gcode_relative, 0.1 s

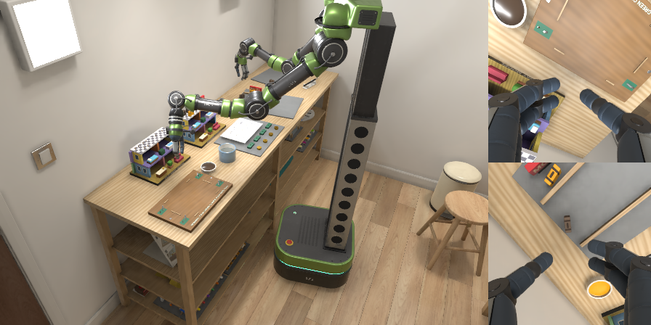R 627 -531 1011, -1 1 -100, -74 67 1, 41, tips 0 -28 145, 12 29 146, -12 29 146. L 674 440 1043, 0 0 -100, -19 98 0, 23, tips 0 21 146, 12 -20 147, -12 -20 146. Base. Camera 77 1698 2000, 18 -78 -59, -97 -24 1

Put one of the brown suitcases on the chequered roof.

T1 G91 G1 X-0.5 Y-1.7 Z-19.6 A0.0 B0.0 C0.0 S32.3
